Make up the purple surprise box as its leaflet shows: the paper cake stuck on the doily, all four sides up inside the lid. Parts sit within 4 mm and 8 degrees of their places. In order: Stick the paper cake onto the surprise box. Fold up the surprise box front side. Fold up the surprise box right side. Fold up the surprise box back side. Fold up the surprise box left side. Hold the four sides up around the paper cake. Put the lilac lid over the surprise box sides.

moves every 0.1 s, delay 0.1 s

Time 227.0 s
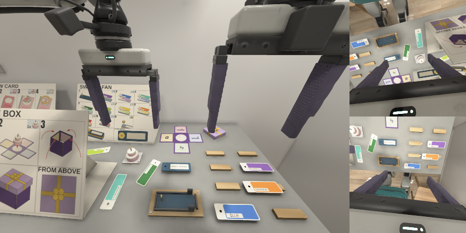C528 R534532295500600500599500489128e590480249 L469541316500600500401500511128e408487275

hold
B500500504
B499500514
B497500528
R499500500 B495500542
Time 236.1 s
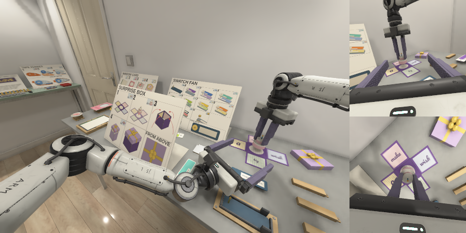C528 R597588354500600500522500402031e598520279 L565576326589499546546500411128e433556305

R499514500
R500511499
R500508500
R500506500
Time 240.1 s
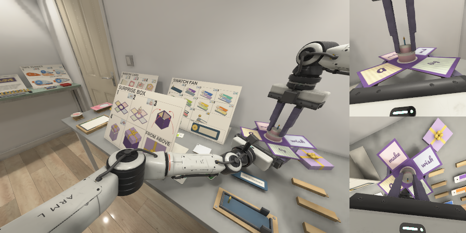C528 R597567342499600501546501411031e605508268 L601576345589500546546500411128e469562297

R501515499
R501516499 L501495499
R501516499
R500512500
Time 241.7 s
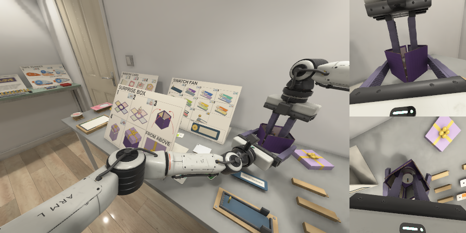C528 R597578343499600501545501411031e608512268 L601576345589500546546500411113e469561297

R500503500
L500499500500500500492
hold
hold
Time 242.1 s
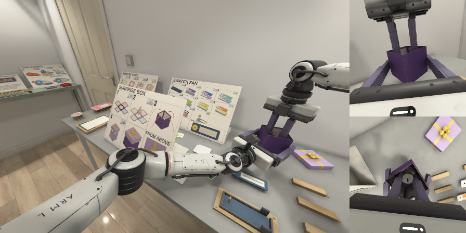C528 R597578343499600501545501411031e608513268 L601576345589500546546500411111e469561297

L500499500500500499504
R500502500
hold
hold
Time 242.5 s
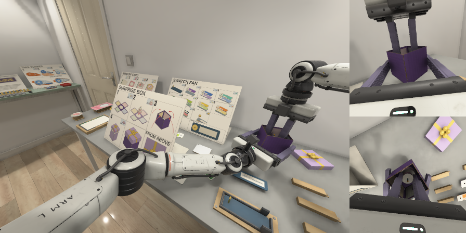C528 R597579343499600501545501411031e608513268 L601576345589500546546500411111e469561297

hold
hold
hold
L500498500
hold
L500497500
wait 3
R500503500500500500511
hold
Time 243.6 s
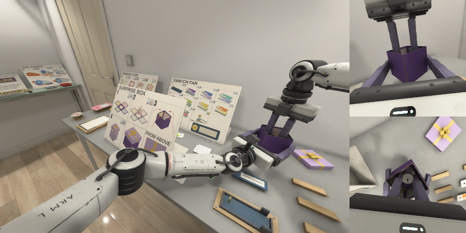C528 R597578343499600501545501411031e608512268 L601576345589500546546500411111e469561297

hold
R500503499 L499499501
R500496499
R500485499
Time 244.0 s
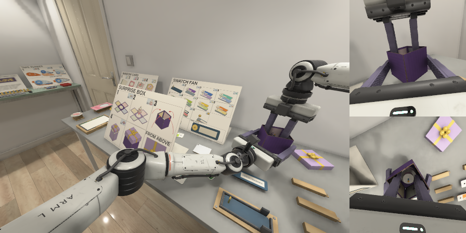C528 R597578343499600501545501411041e607512268 L601575345589500546546500411111e469561297

R500470500
R500457500e488483501
R510462503500503500500
R528480509500508499500
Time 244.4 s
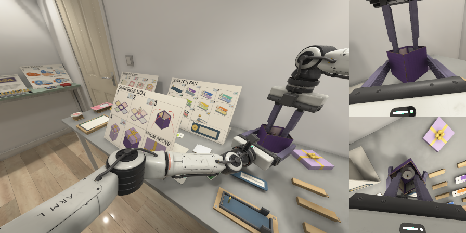C528 R597564343499600501545501411042e603507268 L601575345589499546546500411111e469561297

R543500509499511500500
R548511502499512500500
R547517494500512499500
R546520490501513499500
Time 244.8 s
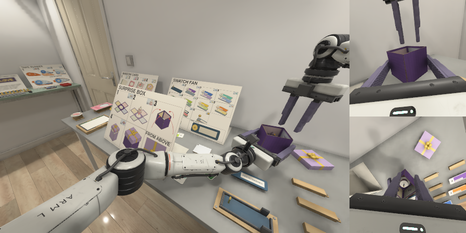C528 R615564344499600500530500405042e603513272 L601575345589500546546500411111e469561297

R545522490500513499540
R544523490500512500540
R540527491500512499540
R534531492500512499540
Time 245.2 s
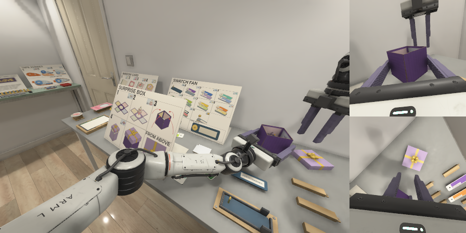C528 R632573340499600500514500401054e607518271 L601575345589500546546500411111e469561297

R523531494500510499531
R512527498500507500500
R504518499
R500507501500501499500
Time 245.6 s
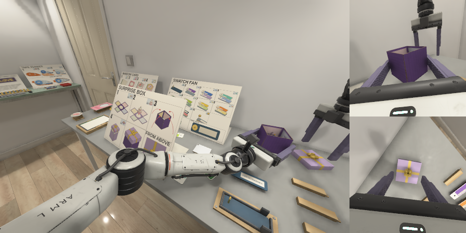C528 R643587338499600500498500400106e611525270 L601575345589500546546500411111e469561297

hold
R500499500
hold
hold
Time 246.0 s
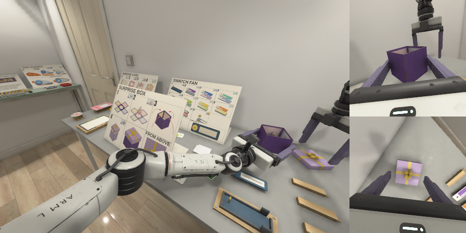C528 R643588338500600500498500400106e611525270 L601575345589500546546500411111e469561297

R500509500500500500496
R500517499
R501521499500501501500
R500519500
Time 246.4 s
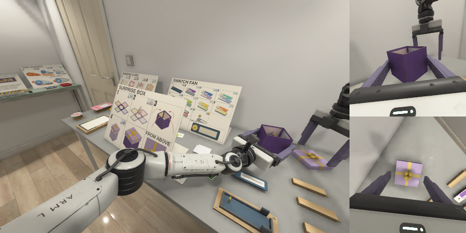C528 R643592337500600500498500400102e613527269 L601575345589500546546500411111e469561297

R500516500500500500496
R500512500
R500506500500500500496
R500502500
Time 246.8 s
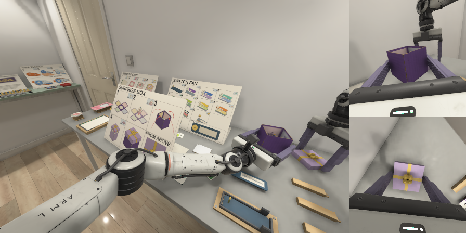C528 R643599337500600500497500400094e613529269 L601575345589500546546500411111e469561297

R500500500501500500496
hold
R500500500500500500496
hold
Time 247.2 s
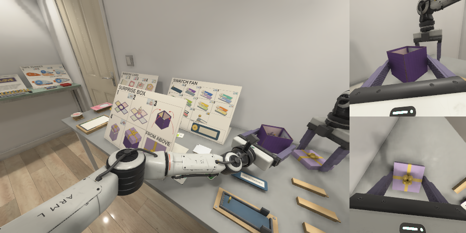C528 R643599337500600500497500400090e614529268 L601575345589500546546500411111e469561297

R499500500500500500496
hold
R500500500500500500496
R500498500
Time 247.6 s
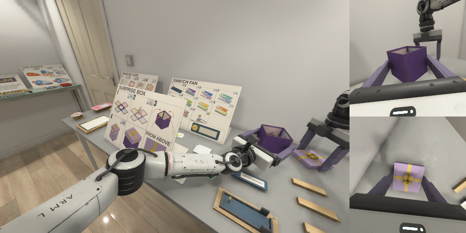C528 R643599337500600500497500400087e614529268 L601575345589500546546500411111e469561297

R500486501500501500505
R498471501500502499500
R493460503501504498500
R488456505501506498500
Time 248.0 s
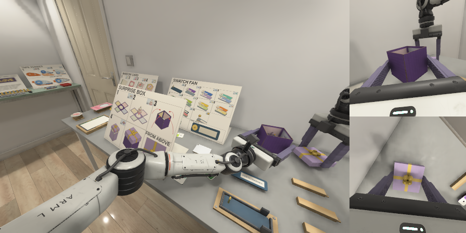C528 R642591338501600501495501400086e613524267 L601575345589499546546500411111e469561297

R482456506501506498500
R476458507501506498500
R471461506501507498500
R468465505501507498500
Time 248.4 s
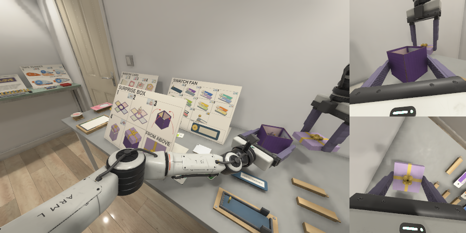C528 R633572341504600503485503401086e609515268 L601575345589499546546500411111e469561297

R464469503502506498500
R460474502502506499500
R456481501502507499500
R453488501501507499500e491484497
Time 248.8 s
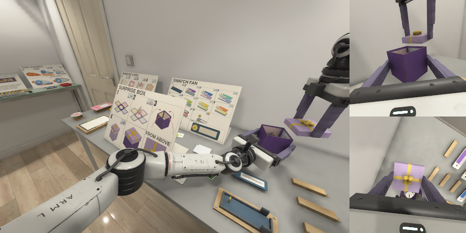C528 R617559342508600505475507403086e607507265 L601575345589499546546500411111e469561297

R454494500501506499500
R458498499502506499500
R470504499
R483508499501502500500
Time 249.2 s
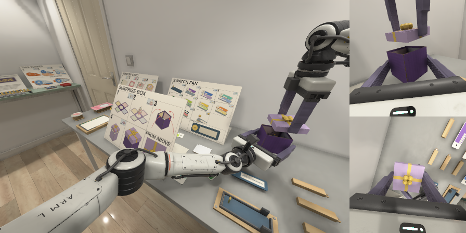C528 R598557342511599507467510406086e604503265 L601575345589499546546500411111e469561297

R493507499
R498503500
hold
hold
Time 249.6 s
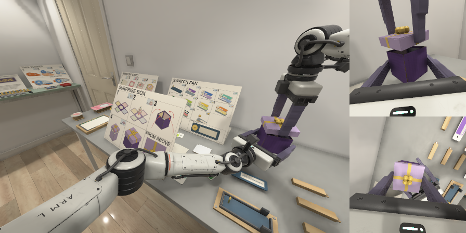C528 R595559342511599507466510407086e604503264 L601575345589500546546500411111e469561297

hold
R501503499
R501507499
R501508500
R501507500
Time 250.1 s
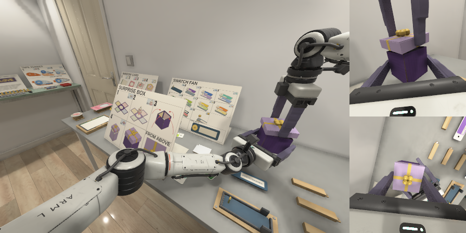C528 R595561342511599507466511407086e605503264 L601575345589500546546500411111e469561297

R503505501
R505504502
R504502502500500501500
R503502502
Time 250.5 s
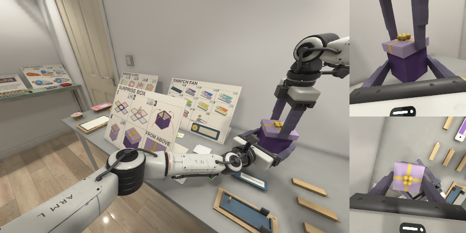C528 R597563342511599507466510407086e606505264 L601575345589500546546500411111e469561297

R502503501499500503500
R501504501498500505500
R500505500498500506500
R498505500498500506500
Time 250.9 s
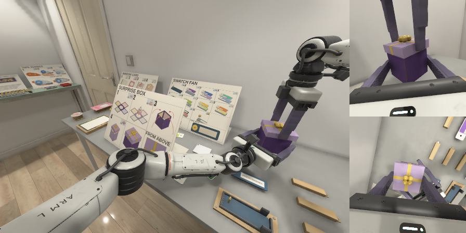C528 R597565342504600504465505406086e606507266 L601575345589500546546500411111e469561297

R498506500498500505500
R499507500498500503500 L500500500
R500507500499500502500
R499507500
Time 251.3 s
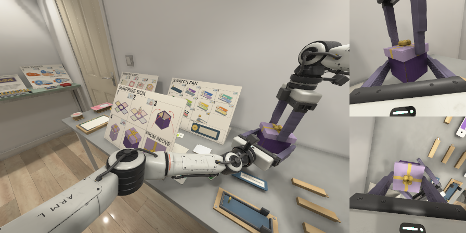C528 R597567342499600502465501406086e606509267 L601575345589500546546500411111e469561297

R500506500
R500503500
R500502500
hold
hold
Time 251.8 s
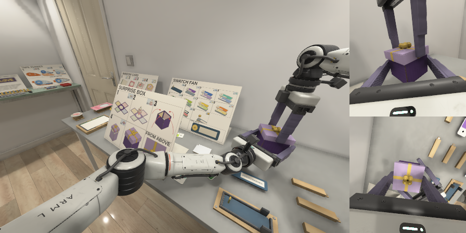C528 R597569342499600501465501406087e606510267 L601576345589500546546501411111e469561297

R500502500500500500505 L500498500499500500517
hold
R500502500
R500502500501500500505 L500499500500500499500
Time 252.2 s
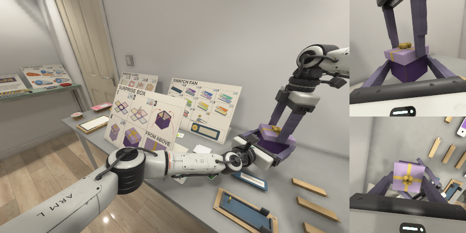C528 R597569342499600501465500406087e606510267 L601575345589500546546500411128e469560297

hold
hold
L494500497
L483501492
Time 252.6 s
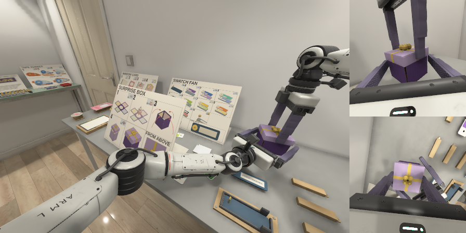C528 R597569342498600502465501406087e607510267 L601575345589500546546500411128e469561297

L471501486e469490514
L463500481e462488515
L464500481e462493511
L469500484
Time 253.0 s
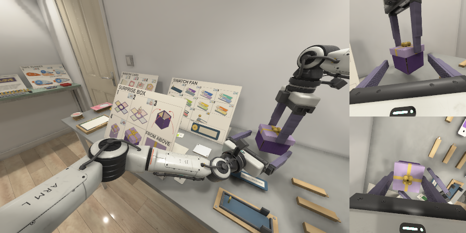C528 R597569342498600502465501406086e607510267 L588575338589500546546500411128e457557302

R500505504 L479500489
R500514512499500499500 L491500495
R500522519
R499527523499500498500
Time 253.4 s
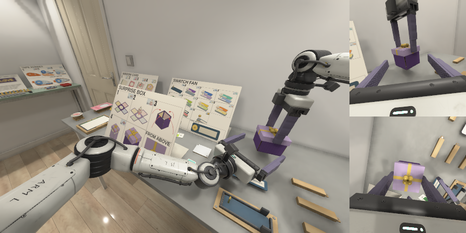C528 R597573346499600501465500406086e605511269 L580575334589500546546500411128e448557304

R499525521
R499520516
R500515509500500499500
R500511504
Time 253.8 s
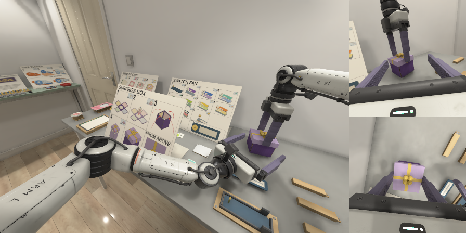C528 R596584354501600499465500406086e597519279 L581575334589500546546500411128e448557304

R500508501
hold
R501504500500500500523
hold
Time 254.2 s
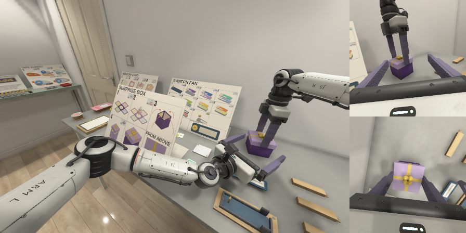C528 R597585354501600500465501406087e598520279 L581575334589500546546500411128e448557304

hold
hold
hold
R500499499
hold
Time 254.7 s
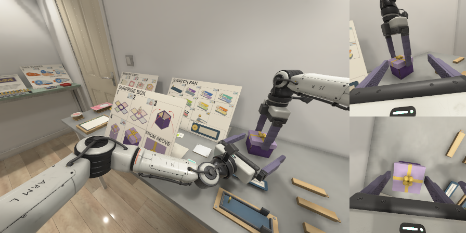C528 R597586354501600500465500406110e598520279 L581575334589500546546500411128e448557304

hold
hold
R500500500
hold
L500501500
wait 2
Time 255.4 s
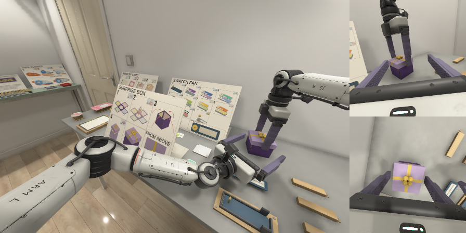C528 R597586354501600500465500406110e598520279 L581576334589500546546500411128e448557304

hold
R500487500
R500474500
R499462500
R499459500
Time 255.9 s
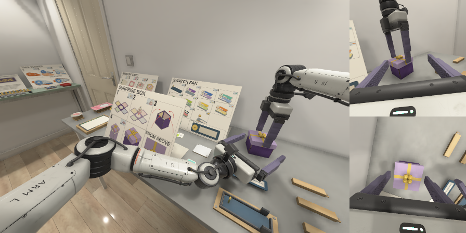C528 R597579354501600500465500406110e595517279 L581576334589500546546500411128e448557304

R500463500
R500471500
R500484500
R500495500
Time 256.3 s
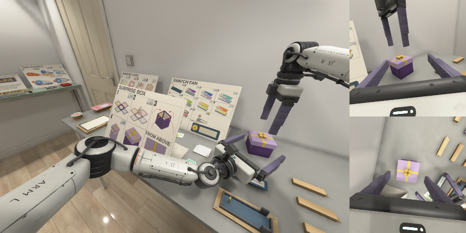C528 R597565354501600500465500406110e590514281 L581576334589500546546500411128e448557304

hold
hold
hold
hold
